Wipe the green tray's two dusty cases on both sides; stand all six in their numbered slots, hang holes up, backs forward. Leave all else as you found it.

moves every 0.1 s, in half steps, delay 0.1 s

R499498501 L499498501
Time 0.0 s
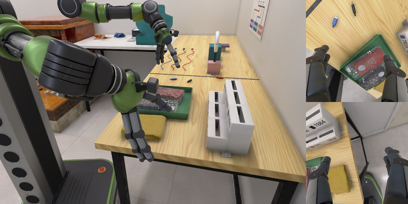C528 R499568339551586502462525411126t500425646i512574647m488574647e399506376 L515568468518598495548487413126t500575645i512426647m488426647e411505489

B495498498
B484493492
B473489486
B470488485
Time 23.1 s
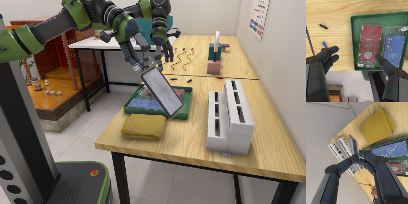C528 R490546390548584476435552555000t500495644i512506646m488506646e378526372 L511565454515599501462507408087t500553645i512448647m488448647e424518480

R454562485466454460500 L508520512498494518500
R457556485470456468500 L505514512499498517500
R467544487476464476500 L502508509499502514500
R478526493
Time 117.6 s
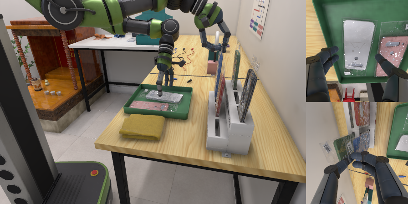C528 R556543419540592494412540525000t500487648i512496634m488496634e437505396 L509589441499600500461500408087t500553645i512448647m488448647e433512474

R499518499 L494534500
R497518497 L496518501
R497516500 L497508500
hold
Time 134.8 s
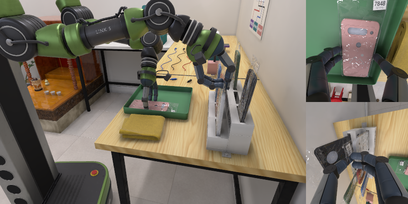C528 R543554368543590496413542526000t500486648i512495634m488495633e417519374 L493594421500600500474500403076t500548645i512455647m488455647e419518470

R497498500t500498500i500501500m500501500 L497476500
Rt500497499i500503500m500503500 L499464501
R497496500t500497499i500504500m500504500 L499446501499502499500
R496492501t500490498i500513505m500513505 L500432503499504496500
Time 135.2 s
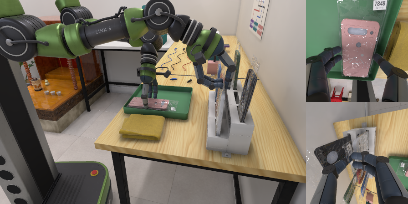C528 R543554368543590496413542526000t500483648i512497634m488497633e417519374 L493590421500600500474500403076t500548645i512455647m488455647e419519470

R489478502t500488498i500522509m500522510 L503422506501510489500
R478462506501500501500t500492499i500521510m500522511 L507416510502516479500
R463444515508502506500t500497499i500515507m500516508 L511412515503524470500
R449430530519506512500i500509504m500509504 L515410516504532463500
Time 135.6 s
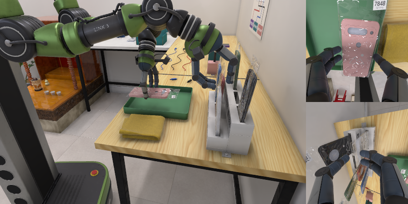C528 R541550368542590496413542526028t500473646i512517644m488517643e416520374 L494578422508600500469503405076t500548645i512455647m488455647e416520471

R440426553533510524500t500501499i500505502m500505502 L518412519506538456500
R439430572545514535500t500501500 L520414522506542451500
R442438588556516546500i500502501m500502501 L522418524507544448500
R446448601566518554500 L522422524509544448500
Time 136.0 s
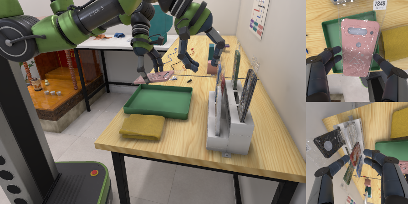C528 R531539377530595512411524538033t500474645i512524646m488524646e416520375 L498563425533595498451515414076t500548645i512455647m488455647e410522473

R451456604567520558500i500501500 L520428522509542451500
R456464603565520560500 L520436522509538454500
R463472590558516555500 L516448518507534461500
R470478577550514546500 L514458515506528468500
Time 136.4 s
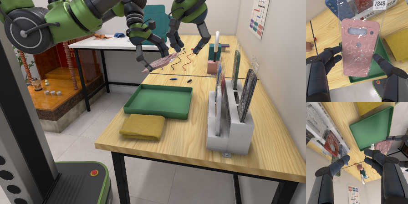C528 R523533395505590544415480549034t500474646i512525647m488525647e425515376 L502552428556582492439534428076t500548645i512455647m488455647e405524476

R481486550533510530500 L507472510504518478500
R489492526518504516500
hold
hold
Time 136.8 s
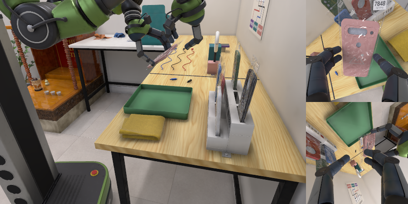C528 R520531403493580560422458547034t500474646i512525646m488525647e430513375 L504547429565575487437543436076t500548645i512455647m488455647e402524477

hold
hold
R490506512
R483514526
R476522539
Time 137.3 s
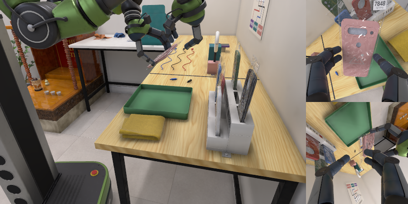C528 R520531403492579560423457547034t500474646i512525646m488525647e430512375 L504547429565575487437544436076t500548645i512455647m488455647e402525477

R471526543
R473524538
R479520533
R486512521
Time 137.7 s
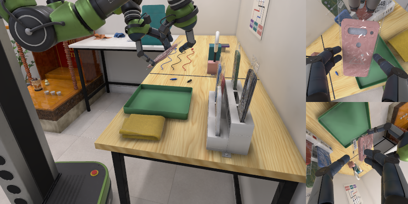C528 R516535410493579560422457547034t500474646i512525646m488525647e426515378 L504547430565575487437544436076t500548645i512455647m488455647e402525477

hold
hold
hold
hold
Rt500518499i500488500m500488500
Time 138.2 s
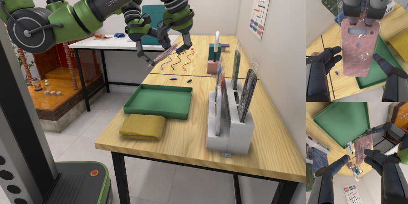C528 R515536412492579560423457547034t500474646i512525646m488525647e425516378 L504547429565575487437543436076t500548645i512455647m488455647e402524477

Rt500519498i500480493m500479493
Rt500519497i500480493m500480493
Rt500511497i500480491m500480491
Rt500510497i500482490m500481490
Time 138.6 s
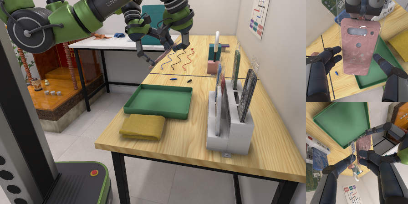C528 R515536412492579560423457547003t500490645i512510642m488509643e425516378 L504547429565575487437544436076t500548645i512455647m488456647e402525477

Rt500511496i500482489m500482489
Rt500516493i500482488m500482488
Ri500483488m500483488 Lt500492500i500506500
Ri500483488m500483488 Lt500492500i500506500m500505500
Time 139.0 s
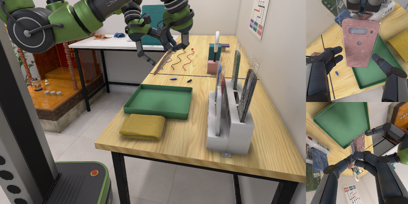C528 R515537412492579560423457547000t500489646i512500638m488500639e425516378 L504547429565575487437544436067t500544645i512458647m488460647e402524477

Lt500499500i500501500m500501500
Ri500483487 Lm500499500
hold
Lt500501500
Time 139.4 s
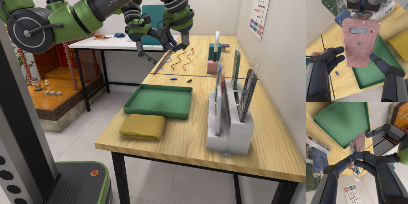C528 R515536412492579560423457547000t500488646i512499637m488499638e425516378 L504547429565575487437544436060t500540645i512462647m488462647e402525477

hold
Lt500508500i500492500m500492500
Lt500513500i500487500m500487500
hold
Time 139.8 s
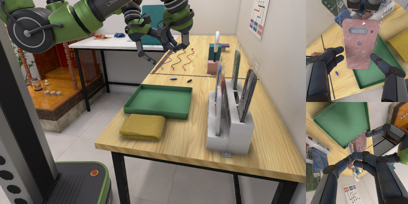C528 R515536412492579560423457547000t500487647i512497635m488498637e425516379 L504547429565575487437544436065t500542645i512460647m488460647e402525477

hold
hold
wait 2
L496494501
L486484505
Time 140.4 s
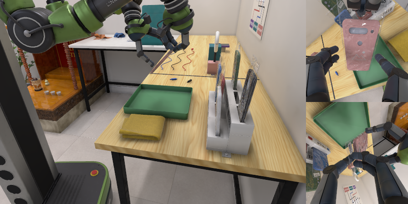C528 R515536412492579560423457547000t500487647i512497635m488497637e425516379 L504547429565575487437544436088t500553645i512448647m488448647e402525477

L474468510499498501500
R503486497496498496500 L465452527490492504500
R512468492489496488500 L461438549480484508500
R528438483477490478500 L466440564474480510500
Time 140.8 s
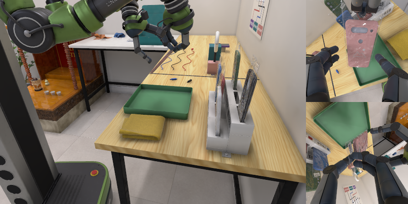C528 R515536412493580560422458547000t500487647i512497635m488497637e425516379 L501543431565575487438542434088t500553645i512448647m488448647e400525478

R545406475463484469500 L477452564473480509500
R559382467451478458500 L485468557476482509500
R568370462441476454500 L491478552477482507500
R573372458434476452500 L492482548477482507500
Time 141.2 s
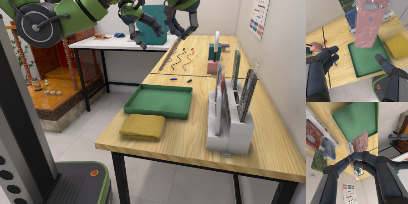C528 R522524408502589545414479546000t500487647i512497635m488497637e430512381 L497535441562576482444528422088t500553645i512448647m488448647e396526481

R577380457430478450500 L492482548478482506500
R581396455433482453500 L492484548478484506500
R590418456438486459500 L492490548477484505500
R600446458452492468500 L494494546477484505500
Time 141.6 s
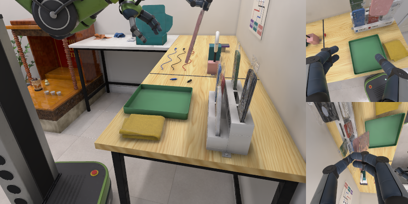C528 R535504400524597511408519534000t500486647i512496634m488496636e438506386 L496532449561576479451516414088t500553645i512448647m488448647e394526483

R608476461468494480500 L494498546477482505500
R605512466 L494498546479482503500
R589546473 L492498545479484503500
R563574480499500496500 L492498542479484503500
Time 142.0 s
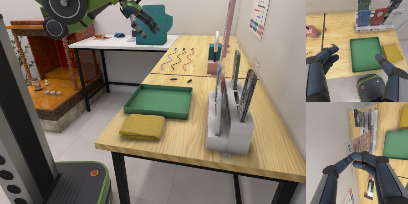C528 R553498393536593491410538524000t500486647i512496634m488496636e445500387 L495531457561575475459503409088t500553645i512448647m488448647e390526484

R535594487 L494500538480486502500
R513604494 L493502534483488502500
R500604497 L493504531484490501500
R496590498 L494504529486490502500
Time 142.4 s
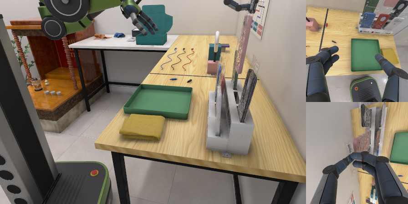C528 R561512391537592490411539523000t500486647i512496634m488496636e445500386 L495531463562573471467491406088t500553645i512448647m488448647e387526485

R494574500500500500500 L494504529486488502500
R494552500 L495502524489490499500
hold
hold
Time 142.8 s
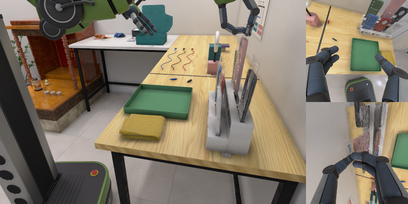C528 R561525391538592490411539523000t500486647i512496634m488496636e442503385 L494532468563571469472483405088t500553645i512448647m488448647e385527485

R497502500
hold
hold
hold
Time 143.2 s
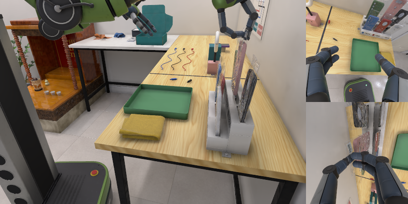C528 R561527391538592490411539523000t500486647i512496634m488496636e441504385 L494532469564570469473482405088t500553645i512448647m488448647e384527484

hold
R497496497
L499500499499500501500
R497496497
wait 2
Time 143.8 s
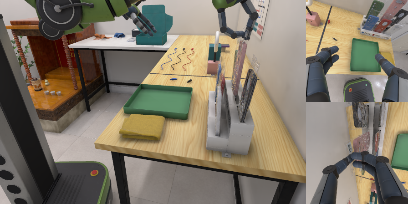C528 R561527390538592490411539523000t500486647i512496634m488496636e441504385 L494532469563571468473481405088t500553645i512448647m488448647e384527484

R503504497503500497500
R507510496506500495500 L496498498
R509516495509500495500
R509518495509498495500
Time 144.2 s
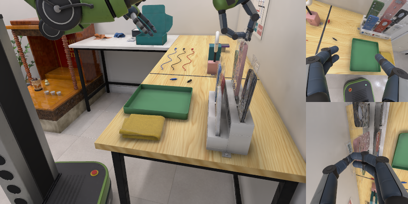C528 R562528390539592492411540524000t500486647i512496634m488496636e441504385 L494532469563571468474481405088t500553645i512448647m488448647e384527484

R504522496
R501524499
R499522499
R497518500
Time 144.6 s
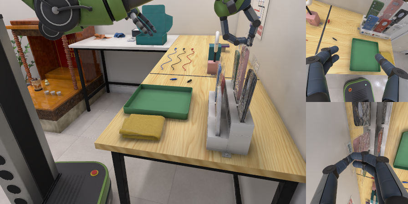C528 R563531390541591495412541524000t500486647i512496634m488496636e441504384 L494532469563571468474481405088t500553645i512448647m488448647e384527484

R497512500
hold
hold
hold
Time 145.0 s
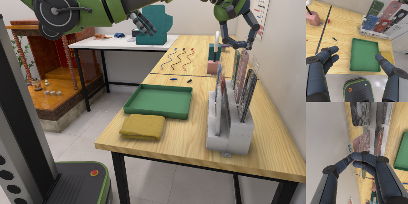C528 R563534390541591495412541524000t500486647i512496634m488496636e440505383 L494532469563571468473481405088t500553645i512448647m488448647e384527484

hold
R497504500
R497508500
R497514500
R497516500
R496520498
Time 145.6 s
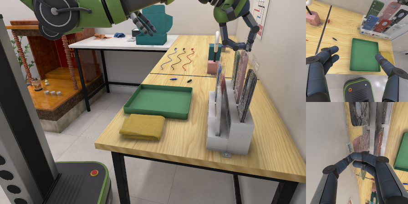C528 R563535390541591495412541524000t500486647i512496634m488496636e440505383 L494532469563571468473481405088t500553645i512448647m488448647e384527484

R496520498
R497518497
R499514499
hold
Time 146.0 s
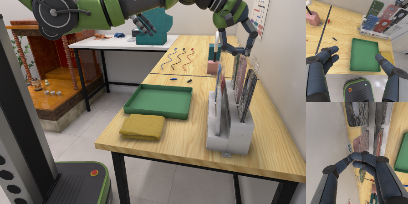C528 R563539390541591495412541524000t500486647i512496634m488496636e440505383 L494532469563571468473481405088t500553645i512448647m488448647e384527484

R497504500
hold
hold
hold
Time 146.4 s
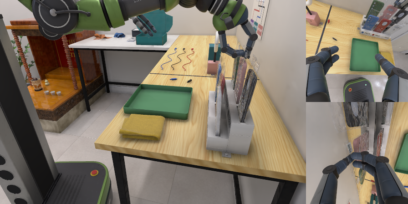C528 R563540390541591495412541524000t500486647i512496634m488496636e439506383 L494532469563571468473481405088t500553645i512448647m488448647e384527484

Rt500516493i500498500m500497499
Rt500505498i500499500m500499500
Rt500499500i500501500m500501500
Rt500497500i500501500m500502500
Rt500497500i500503500m500503500
R496494498t500496500i500504501m500504501
R492482500t500488499i500520508m500518507
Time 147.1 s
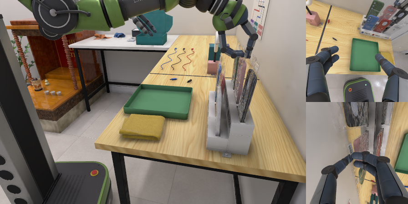C528 R563540390541591495412541524000t500483647i512498635m488499636e439506383 L494532469563571468473481405088t500553645i512448647m488448647e384527484

R482468501t500490498i500522509m500520508
R463452504496500498500i500519509m500519508
R442442507492498500500t500498499i500511505m500512504
R412442513482496501500i500506503m500507503
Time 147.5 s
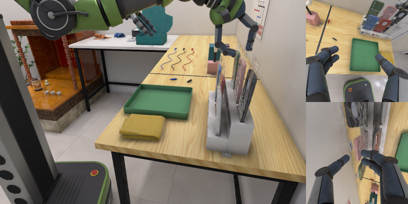C528 R559535390541591494412541524029t500473646i512519644m488519645e438507383 L494532469563571468473481405088t500553645i512448647m488448647e384527484

R386446515473492500500t500501500i500504501m500504501
R361458516463490498500i500503501m500503501
R346468516456488497500
R341482513448488493500
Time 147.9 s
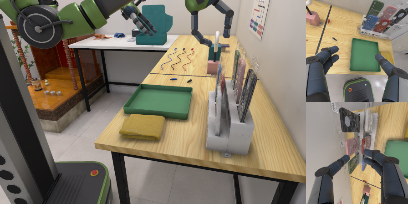C528 R541526393542589482412545513033t500474646i512524646m488524646e426514385 L494532469563571468473481405088t500553645i512448647m488448647e384527484

R342496509442488493500
R360510504441490492500
R385518499447492492500
R425516498464496493500
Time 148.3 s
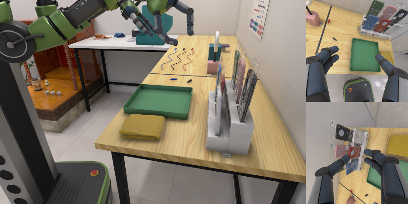C528 R517526394548577459413549492034t500474646i512525647m488525647e404523384 L494532469563571468473481405088t500553645i512448647m488448647e384527484

R462510497480498496500
hold
hold
R497500500
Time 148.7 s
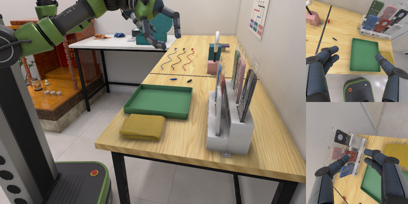C528 R510527393550571450415550485034t500474646i512525647m488525647e395525381 L494532469563571468473481405088t500553645i512448647m488448647e384527484

hold
hold
hold
R497500500
hold
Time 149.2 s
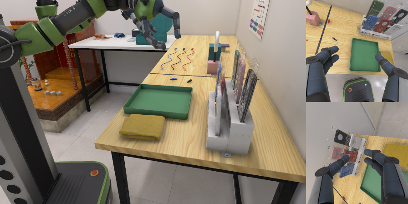C528 R510527394550571450415550485034t500474646i512525647m488525647e395525381 L494532469563571468473481405088t500553645i512448647m488448647e384527484

R497500500
hold
hold
hold
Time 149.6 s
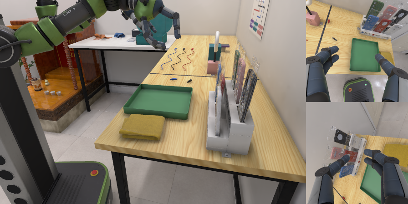C528 R510528394550571450415550485034t500474646i512525647m488525647e395525381 L494532469563571468474481405088t500553645i512448647m488448647e384527484

hold
hold
hold
hold
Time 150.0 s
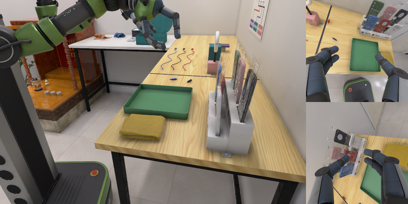C528 R510527394550571450415550485034t500474646i512525647m488525647e395525381 L494532469563571468473481405088t500553645i512448647m488448647e384527484

done
